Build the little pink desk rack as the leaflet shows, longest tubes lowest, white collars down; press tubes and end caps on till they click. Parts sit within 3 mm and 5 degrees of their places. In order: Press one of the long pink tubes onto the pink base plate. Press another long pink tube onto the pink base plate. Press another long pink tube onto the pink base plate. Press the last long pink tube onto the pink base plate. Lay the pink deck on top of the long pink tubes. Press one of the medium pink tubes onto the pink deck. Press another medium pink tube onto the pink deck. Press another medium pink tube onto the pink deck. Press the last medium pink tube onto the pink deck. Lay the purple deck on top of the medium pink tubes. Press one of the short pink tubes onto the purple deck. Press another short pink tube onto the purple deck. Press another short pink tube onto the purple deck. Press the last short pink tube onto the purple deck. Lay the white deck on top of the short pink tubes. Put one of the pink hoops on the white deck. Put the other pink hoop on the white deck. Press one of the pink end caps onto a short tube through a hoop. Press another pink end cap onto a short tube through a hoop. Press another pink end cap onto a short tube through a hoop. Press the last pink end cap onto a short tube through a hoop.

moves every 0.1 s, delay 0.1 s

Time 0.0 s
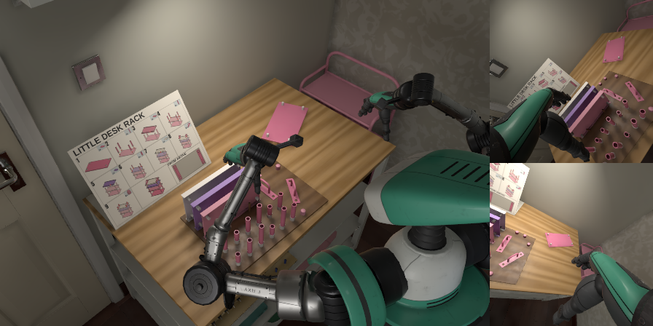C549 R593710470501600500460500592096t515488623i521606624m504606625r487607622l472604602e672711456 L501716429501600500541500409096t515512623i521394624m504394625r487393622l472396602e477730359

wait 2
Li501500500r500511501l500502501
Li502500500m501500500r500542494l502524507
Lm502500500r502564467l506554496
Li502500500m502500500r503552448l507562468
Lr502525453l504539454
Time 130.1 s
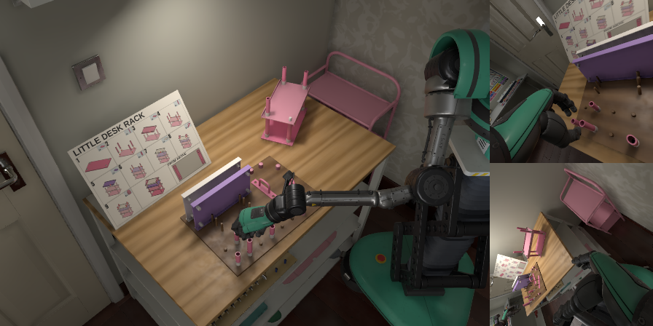C549 R694729533414512450473572564096t515488623i521606624m504606625r487607622l472604602e795701474 L503763411494600501599506489029t515475624i524431626m507431625r490460566l478461559e613705408

L500503501
L500501501
L500501500
hold
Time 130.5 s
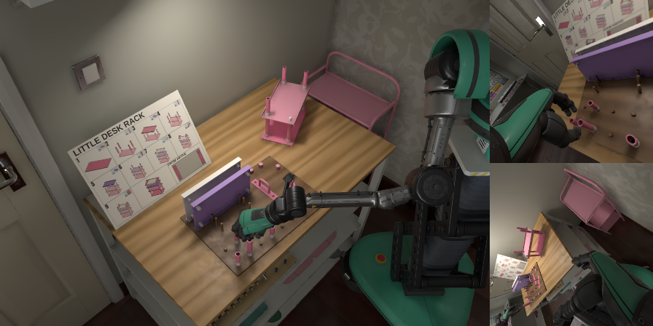C549 R694729533414513450473572564096t515488623i521606624m504606625r487607622l472604602e795701474 L503764411494600500599506489029t515475624i524431626m507431625r490460566l478461559e613706409

hold
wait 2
L499508501t500498500i500503500m500503500
L499517501t501497500m499502500
L500524501t501492499i499505499m499504499r500499498l501500498
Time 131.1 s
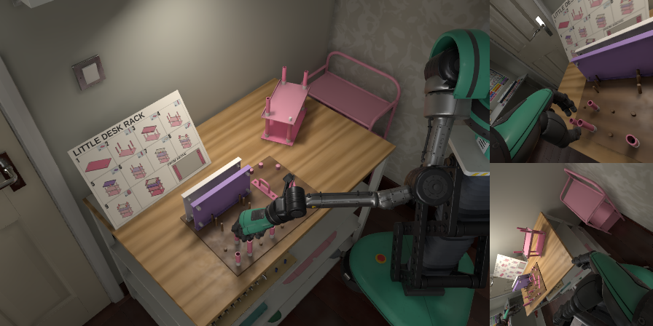C549 R694729533414512450473572564096t515488623i521606624m504606625r487607622l472604602e795701474 L503766411494600500599506489027t515474624i524432626m507433625r490460566l478461559e612707410

L500525501t501500500i500501500m500501500r500500501l501500500
L499526500t500496499i499503499m500503499r499500500
L499525500t499502500i500499500m500499500r500500501l500500501
L500516500
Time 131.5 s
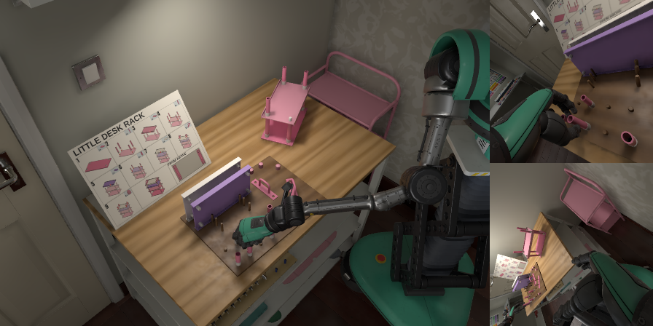C549 R694729533414512450473572564096t515488623i521606624m504606625r487607622l472604602e795701474 L502776412494600501599506489020t515470624i523436625m506435625r490460566l479461559e610709413

L501506500t500502501
hold
Lt500499500i500501500m500502500
Lt500495500i500504500m500504500
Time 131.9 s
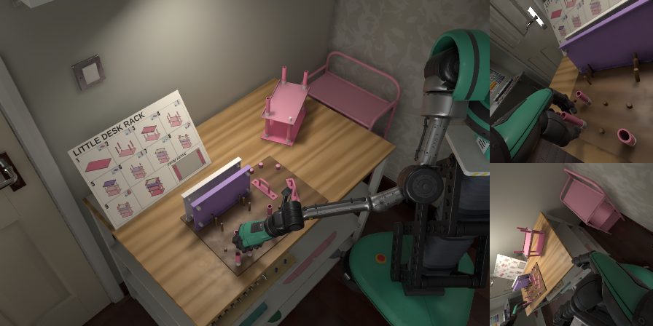C549 R694729533414513450473572564096t515488623i521606624m504606625r487607622l472604602e795701474 L503779412494600500599506489023t515472624i524434625m506434625r490460566l479461559e610709413

hold
Li500504500m500504500
Lt500496500i500504500m500504500
Li500504500m500504500
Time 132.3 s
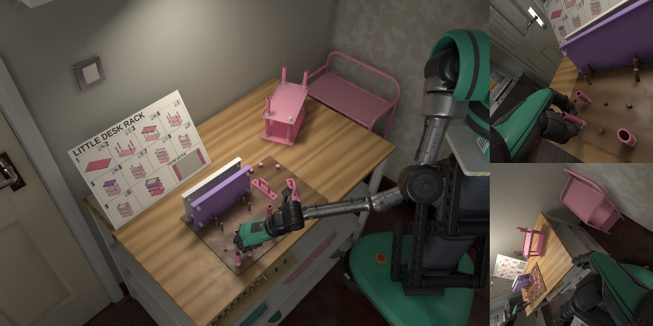C549 R694729533414513450473572564096t515488623i521606624m504606625r487607622l472604602e795701474 L503779412494600500599506489014t515467624i524439625m506439625r490460566l479461559e610709413

Lt500496500i500504500m500504500
Lt500501500i500504500m500499500
Li500505500m500499500
Lt500494498i500501499m500503499
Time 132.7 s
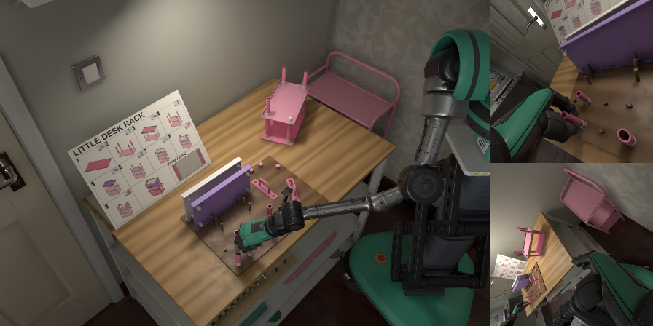C549 R694729533414512450473572564096t515488623i521606624m504606625r487607622l472604602e795701474 L503779412494600500599506489011t515467625i524443626m506440625r490460566l479461559e610709413

Lt501487496i499502498m500506498r500500497l500500498
Lt501489497i499500499m500505498
L500497501500500499500i499503499l501500497
L500481504500500497500t501491498i499504499m500506498r500500497
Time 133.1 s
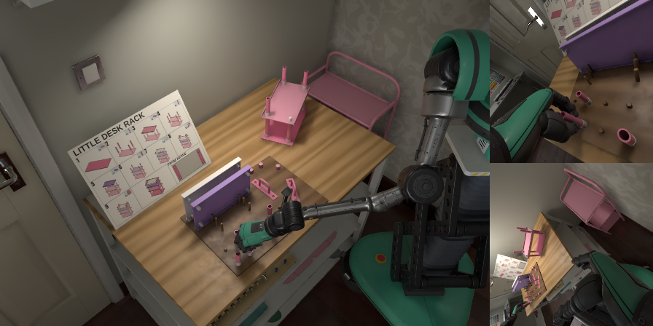C549 R694729533414513450473572564096t515488623i521606624m504606625r487607622l472604602e795701474 L503779412494600500599506489008t515464624i524442625m506441625r491460563l479461558e610709413

L500465510499499495500l501499498
L502460523499498494500t500490497m500506497r499500497l500500498
L505466537499498493500t500488496i499505498m500507497r499500497l500500498
L508472547499499493500t500487495l500500498
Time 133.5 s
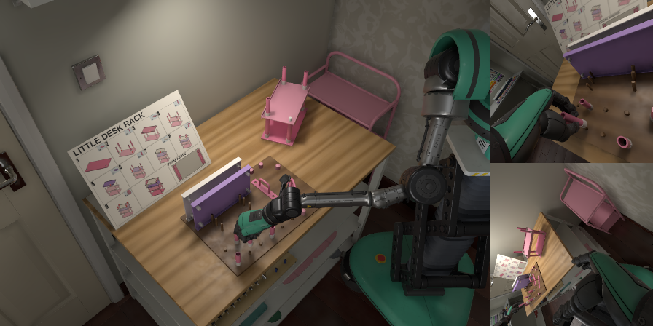C549 R694729533414513450473572564096t515488623i521606624m504606625r487607622l472604602e795701474 L503766418500600499600500491008t516464624i523443625m506441625r490460560l479460555e611707410

L509476550499499494500r500499497l500499498
L511479551499499495500l500499498
L512481551m499508496l500499498
L513482552500500498500
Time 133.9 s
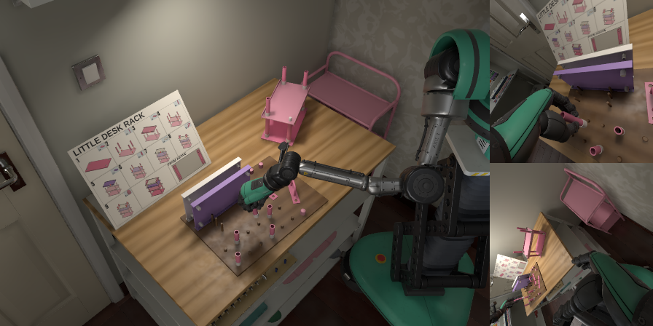C549 R694729533414513450473572564096t515488623i521606624m504606625r487607622l472604602e795701474 L507757438508600498599492492007t516464624i523443625m507441626r490459557l478459552e609708412

L514483552500500498500r500499499l500499499
L515484552500500498500
L515484551
L516485551r500498499
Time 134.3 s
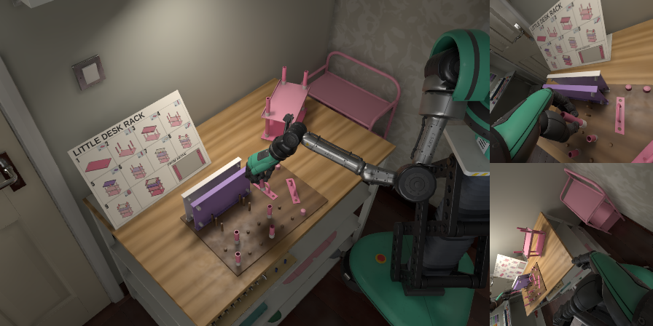C549 R694729533414513450473572564096t515488623i521606624m504606625r487607622l472604602e795701474 L513750459509600497599490493007t516464624i523443625m506441625r490458556l478458551e606711417

L516486551
L517486551
L518486551501500500500
L518487552501500501500e484504519
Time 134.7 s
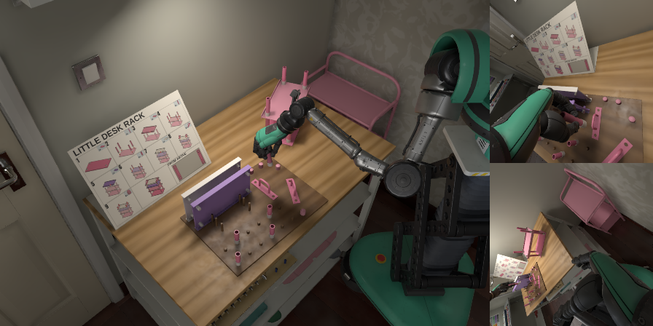C549 R694729533414513450473572564096t515488623i521606624m504606625r487607622l472604602e795701474 L520744480510600497599490493007t516464624i523443625m506441625r490457556l478458551e601714425

L518488552501501501500
L519489551501501502500
L520490551501501502500
L520491551501501503500
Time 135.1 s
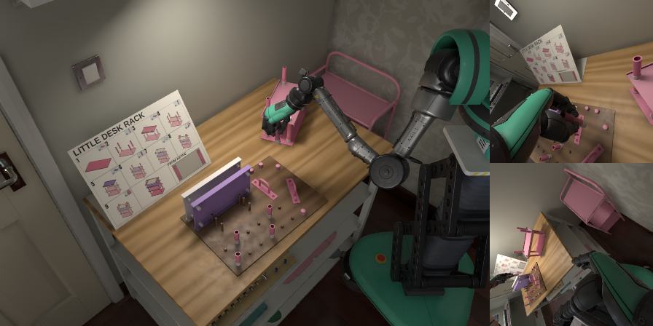C549 R694729533414513450473572564096t515488623i521606624m504606625r487607622l472604602e795701474 L527739501507600498599493492007t516464624i523443625m506441625r490457556l478458551e594716434

L521491551501501504500
L521493551501501505500e485501528
L522496550502501505500e487500528
L520506545502502506500
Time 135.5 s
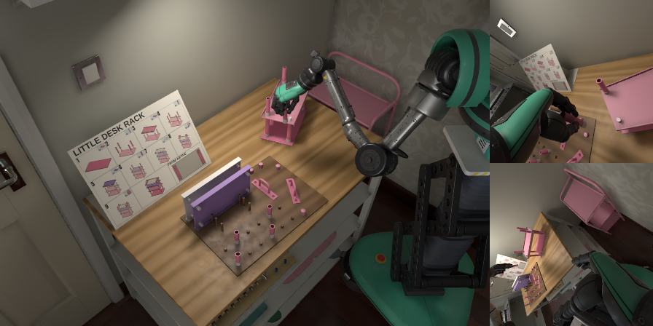C549 R694729533414512450473572564096t515488623i521606624m504606625r487607622l472604602e795701474 L535736522500600499600500490007t516464624i523443625m506441625r490457556l478458551e588717446

L517514538501502505500
L511517523501501503500
L505514509
L501510500
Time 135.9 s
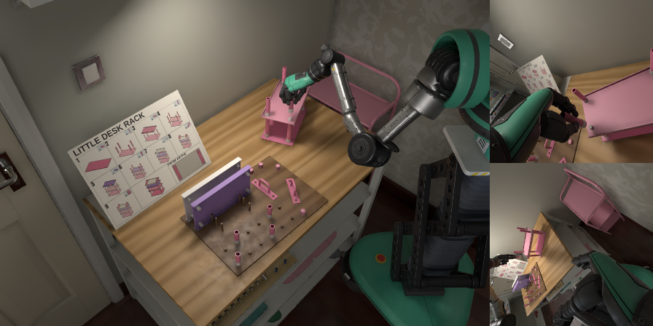C549 R694729533414512450473572564096t515488623i521606624m504606625r487607622l472604602e795701474 L541741535494600500599506489007t516464624i523443625m506441625r490457556l478458551e589718452

L500505499
L499502499
L500501500t499488496
hold
